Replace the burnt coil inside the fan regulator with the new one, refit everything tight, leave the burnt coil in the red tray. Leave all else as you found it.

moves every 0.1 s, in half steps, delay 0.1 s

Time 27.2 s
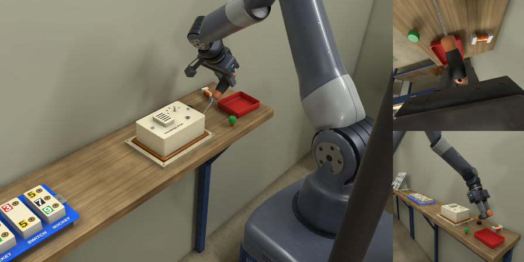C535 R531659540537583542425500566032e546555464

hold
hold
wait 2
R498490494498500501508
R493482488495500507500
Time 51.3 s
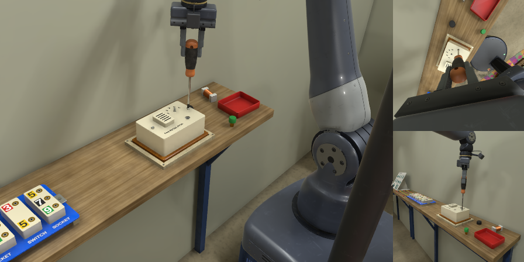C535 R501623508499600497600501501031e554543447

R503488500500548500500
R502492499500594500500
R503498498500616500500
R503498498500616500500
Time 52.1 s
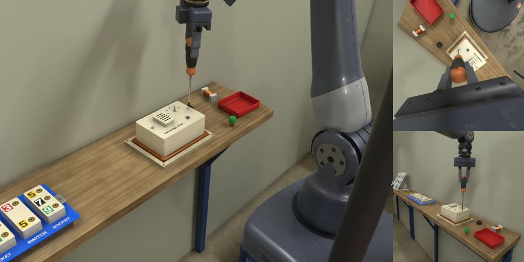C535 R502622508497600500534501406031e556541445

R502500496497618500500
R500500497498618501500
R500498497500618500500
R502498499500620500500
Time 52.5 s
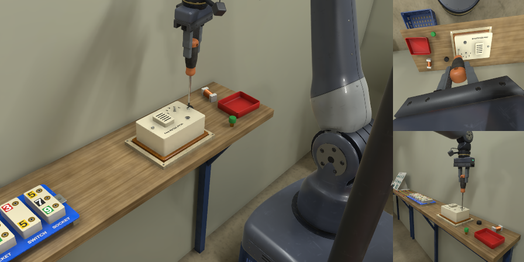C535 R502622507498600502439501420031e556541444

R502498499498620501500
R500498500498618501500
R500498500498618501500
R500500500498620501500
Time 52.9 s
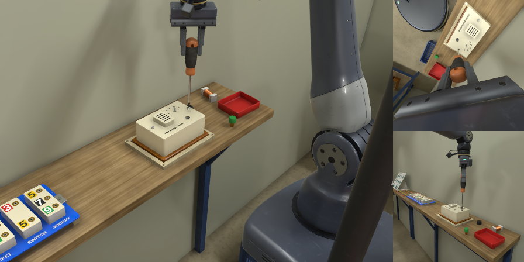C535 R501622507501600503400501497031e555541444

R500498500500620500500
R500498500500618500500
R503498500498616501500
R503498500498618501500
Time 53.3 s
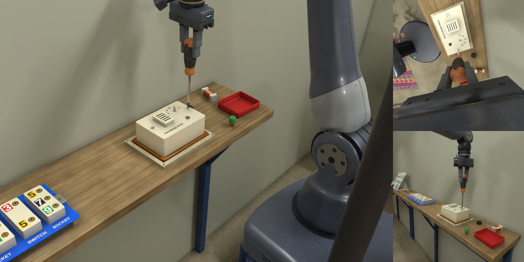C535 R501622507502600501435500576031e554542445

R501498502498620501500
R501502502500610500500
R503508500500570500500
R502512499500518500500
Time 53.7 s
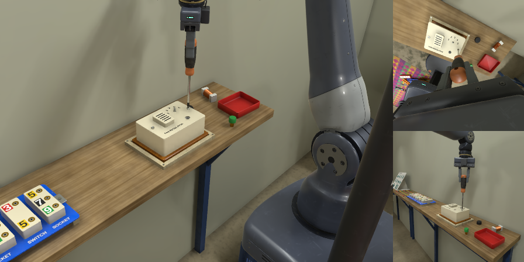C535 R501623508502600499511500599031e554543446

R502510499500456500500
R502508499500406500500
R502506499500384500500
R502506499502380499500
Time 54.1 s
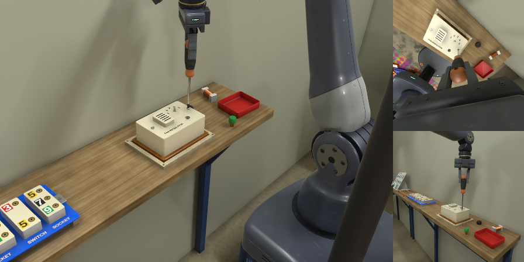C535 R501623508502600500470501595031e554543446

R503506498502380499500
R503506498500380500500
R504506499502378499500
R504506499502380499500
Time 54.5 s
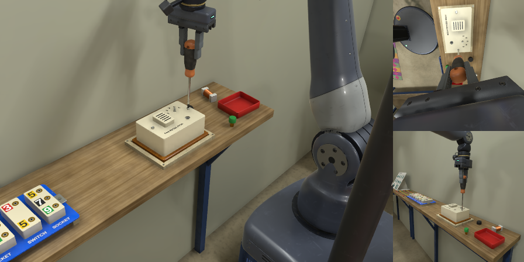C535 R501623507501600502407500538031e555542445

R504506499502380499500
R503506500502378499500
R503506500502378499500
R504506502502378499500
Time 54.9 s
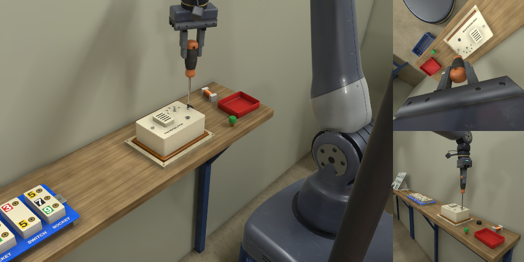C535 R502623507499600503412500452031e556541444

R504506502502378499500
R504506502502380499500
R501506502503380498500
R501506502503378498500
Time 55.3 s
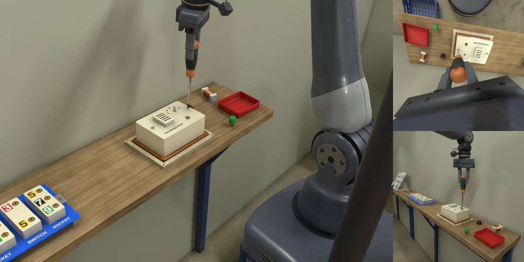C535 R502623507497600501481500402031e556541444

R501506502503376498500
R502506503502378499500
R501506502503378500500
R501506502503380500500
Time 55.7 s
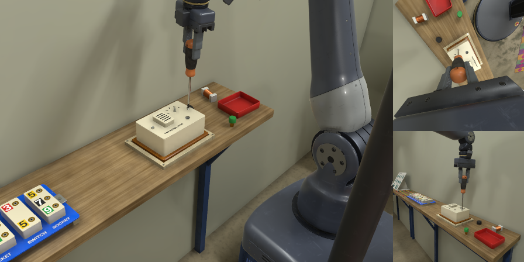C535 R502623508497600499557500418031e555542446

R501506502503378500500
R501506502503386500500
R500506500503428500500
R500506500502472499500
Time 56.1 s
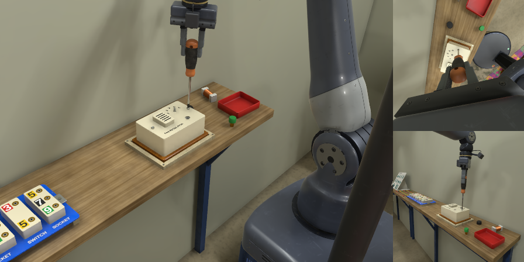C535 R502623508499600497600501496031e555543447

hold
hold
R503498500
R503490500503508500500
R503488500500548500500
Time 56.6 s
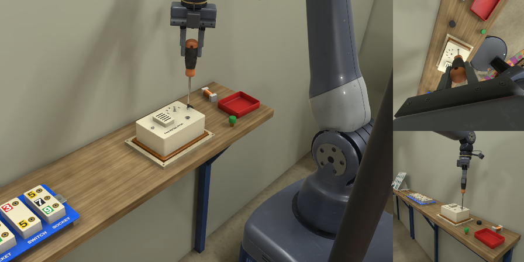C535 R501623508499600497600501501031e554543447

R502492499500592500500
R503498498500614500500
R503498498500616500500
R503498498498618501500
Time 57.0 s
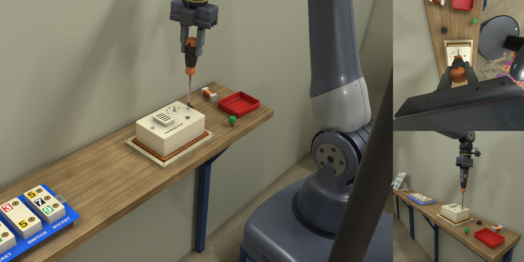C535 R502622508498600499584501446031e555542445

R502498499498620501500
R502498499498620501500
R502500499498618501500
R502500496498620501500
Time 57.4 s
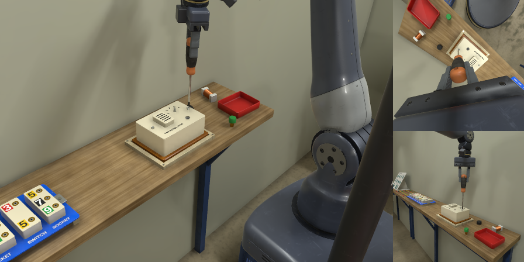C535 R502622508497600501512501401031e556541444

R502498496497620500500
R502498499497616500500
R500498500500620500500
R499498498500620500500
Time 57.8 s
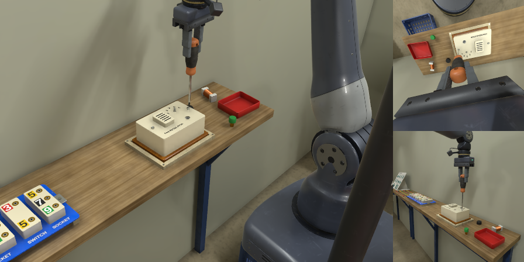C535 R502622507499600502431501428031e556541444

R500498497498618501500
R502500499498618501500
R501500502498620501500
R501498502498618501500
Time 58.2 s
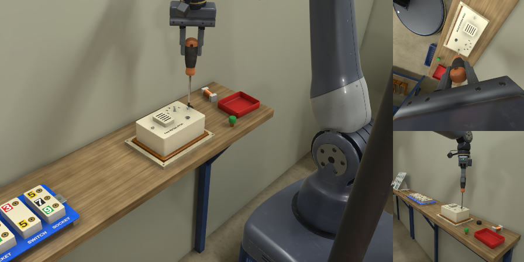C535 R501622507501600502400501509031e555542444

R501498502500618500500
R500498500500618500500
R500498500498620501500
R501498502498618501500
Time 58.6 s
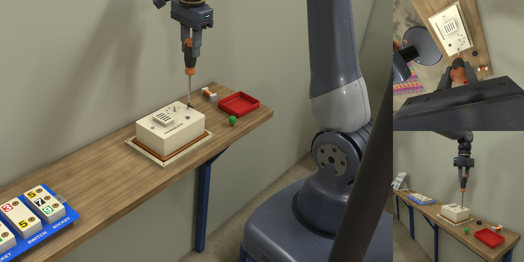C535 R501622507503600501435501576031e554542445

R503500500500610500500
R503508500500570500500
R502514499500518500500
R502510499500456500500
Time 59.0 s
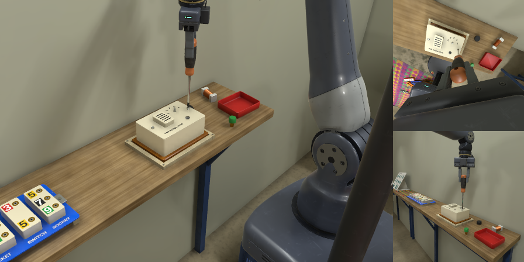C535 R501623508502600499514500599031e554543446

R502508499500406500500
R502506499500382500500
R503506498502378499500
R503506498502380499500
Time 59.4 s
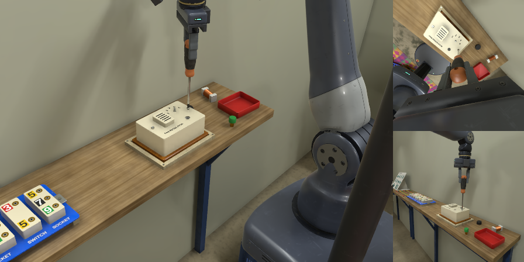C535 R501623508502600500460501591031e554543446

R503506498502378499500
R504506499502378499500
R504506499502378499500
R503506500502378499500
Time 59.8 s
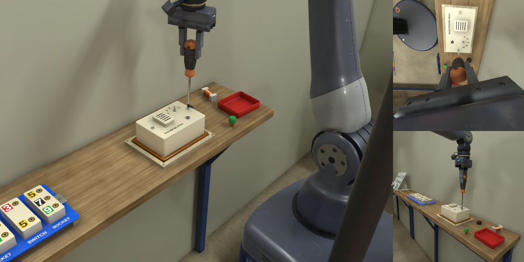C535 R501623507501600503404500527031e555542444

R503506500502378499500
R504506502502378499500
R504506502502380499500
R504506502502380499500
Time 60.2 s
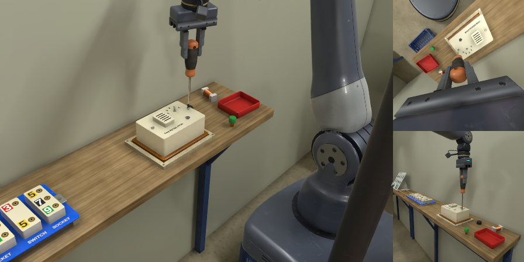C535 R502623507499600503412500452031e556541444

R503506500503380498500
R501506502503378498500
R501506502502378499500
R502506503502380499500
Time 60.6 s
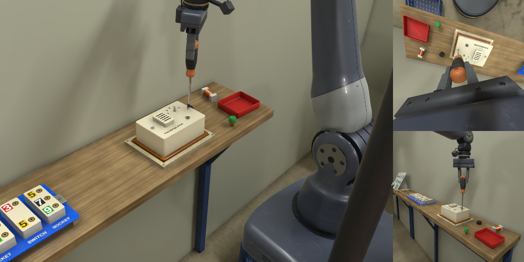C535 R502623507497600501493501400031e556541444

R501504502502378499500
R501504502503380500500
R501504502503378500500
R501504502503380500500
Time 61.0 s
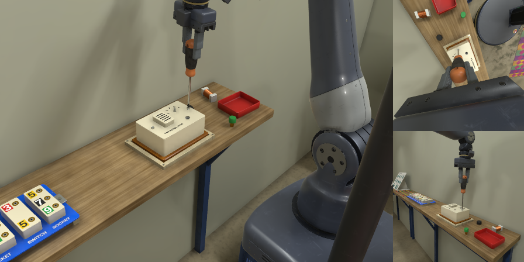C535 R502623508498600498573501432031e555542446

R500504500502386499500
R500504500502428499500
hold
R503504500501494502500
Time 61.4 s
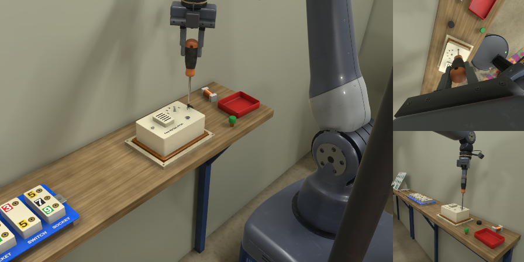C535 R502623508499600497600501496031e554543447

hold
hold
R500486500502500499500
R499470498502506499500
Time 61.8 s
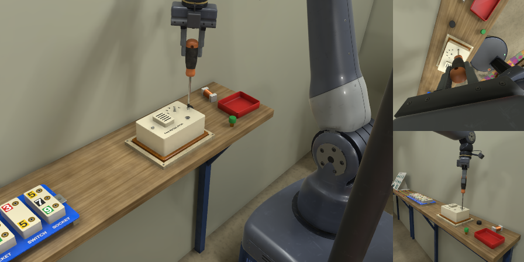C535 R502623508499600497600501501031e555543446

R497464492500526500500
R493472488498550501500
R488482484498578501500
R484492480500598500500
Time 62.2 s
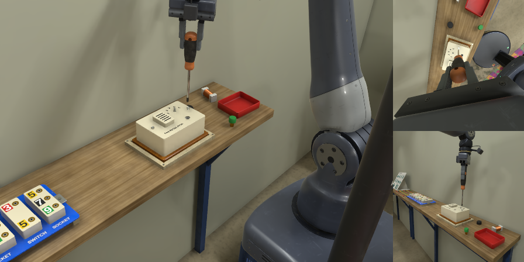C535 R500617507499600498598501481031e555542445

R483496478500610500500
R483496478498614501500
R481496479498614501500
R480498478497614500500
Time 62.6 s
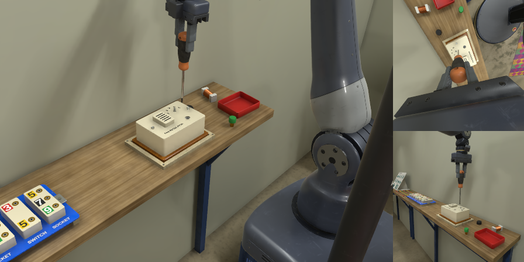C535 R496616502497600500556501417031e555541442

R481498476497616500500
R483496478498614501500
R483496478498614501500
R483496478498614501500
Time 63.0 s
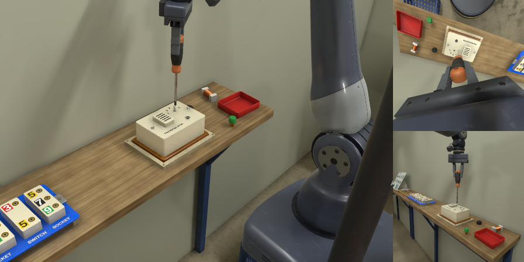C535 R492616498498600501475501403031e554541440

R483498478498614501500
R484496477498614501500
R484496477497616500500
R483496478497616500500
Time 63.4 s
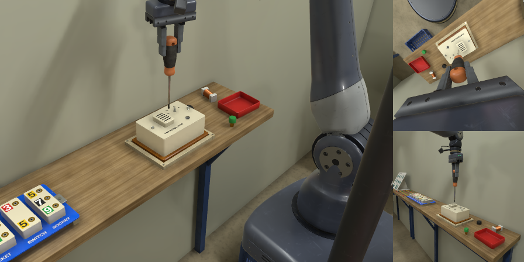C535 R488616494499600503416501445031e553541439

R483498478500614500500
R484498477500616500500
R484498477498614501500
R483498478498612501500
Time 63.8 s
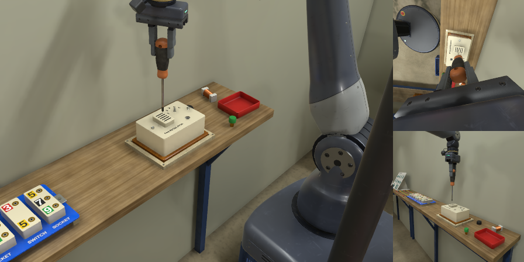C535 R484615488502600502408501538031e550541438

R483496478498608501500
R487496480497596500500
R492498486499572498500
R493498491500550500500
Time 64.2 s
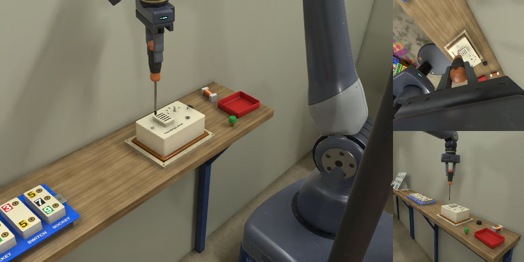C535 R480615484502600500461501592031e548542437

R498498494500528500500
R500498497500514500500
R502498499500508500500
hold
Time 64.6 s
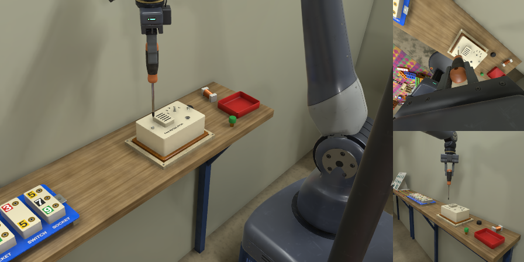C535 R478615482503600500486501599031e547542437

hold
hold
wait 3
R501510502501502502500
R500522503
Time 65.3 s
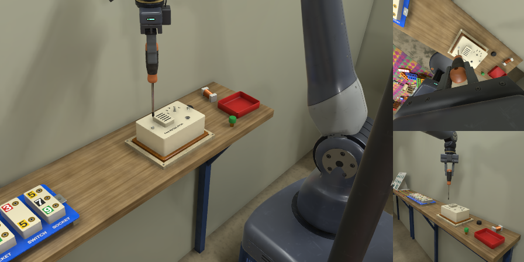C535 R478615482503600500488501599031e547542437

R500528503
R501526502
R503520500
R503514500
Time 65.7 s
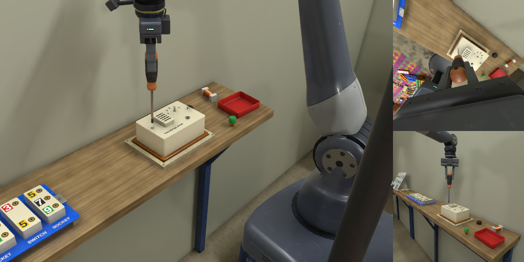C535 R478621483502600500488500599031e546543438

R502514499
R502514499500492500500
R502508499501450502500
R502504499501406502500
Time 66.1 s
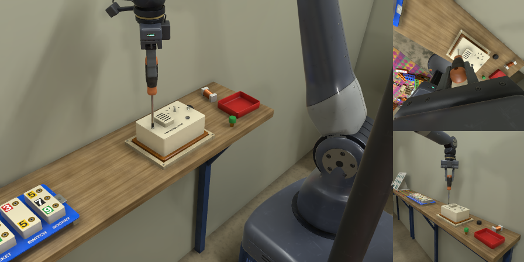C535 R478624483503600500486500599031e546543438

R502504499501384502500
R503504500501380502500
R503504500501380502500
R503502500500380500500
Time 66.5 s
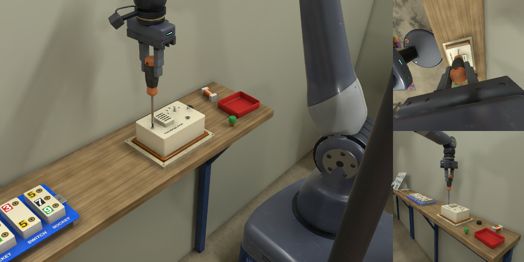C535 R478624482501600502414500552031e546543437

R503502500500382500500
R504502499501380502500
R504502499501380502500
R503502500502380499500
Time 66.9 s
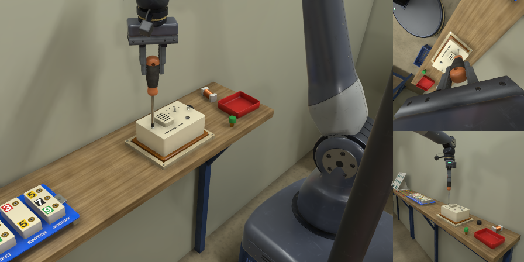C535 R479624482499600502406500466031e548542437

R503502500502382499500
R503502500500382500500
R504502502500382500500
R503502500502378499500
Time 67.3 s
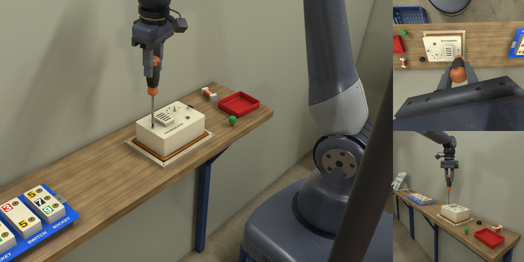C535 R479624482498600501455500410031e548542437

R503502500502380499500
R501502502502378499500
R501502502502382499500
R501502502503382500500
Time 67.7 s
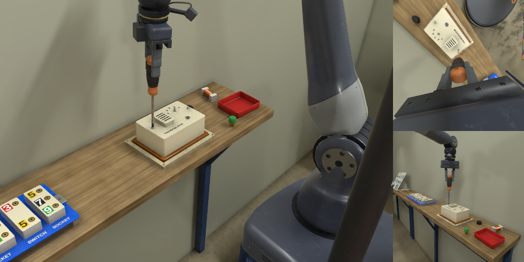C535 R479624483498600499552500415031e548542438

R503502500503382500500
R501502502503380500500
R501502502502380499500
R501502502502386499500
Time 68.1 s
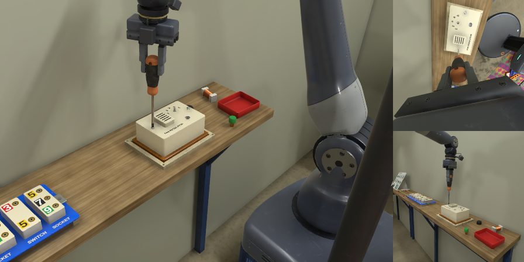C535 R479624483499600498597501474031e547543438

R503502500503430500500
R503502500
hold
hold
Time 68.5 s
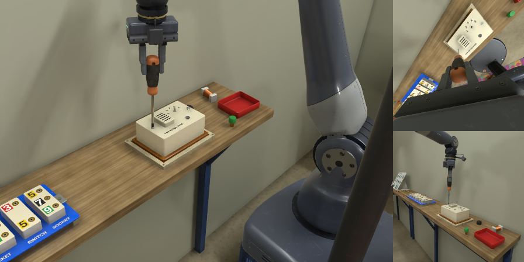C535 R478624483500600498596501528031e547543439

R501496502
R503490500502508499500
R503488500500548500500
R503492500500594500500
R504498499500614500500
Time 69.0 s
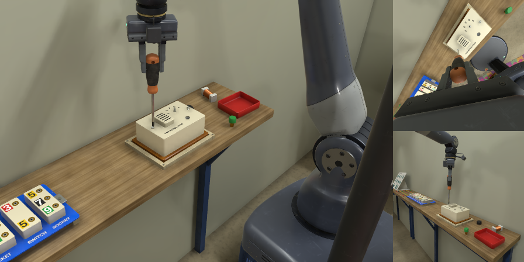C535 R478623483500600498599500514031e547543438

R504498499498616501500
R504498499498618501500
R503498500497620500500
R502498499499620498500
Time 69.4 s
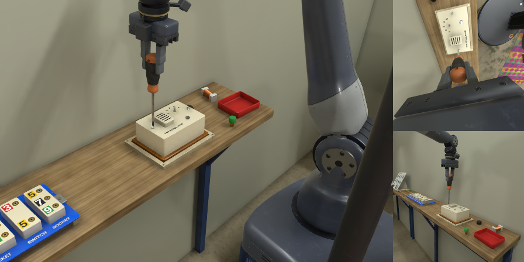C535 R479623483498600499582501443031e548542438

R503498498499620498500
R503498498498618501500
R502498499498620501500
R500498497500618500500
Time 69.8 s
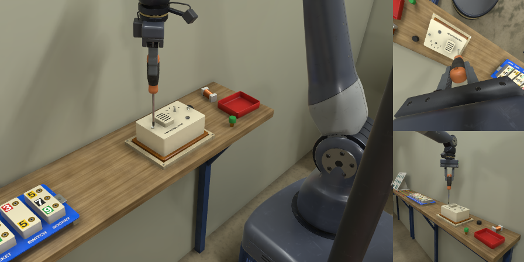C535 R479623483498600500495500400031e549542437

R500498497499616498500
R502498499498616501500
R503500500498620501500
R502498499498618501500
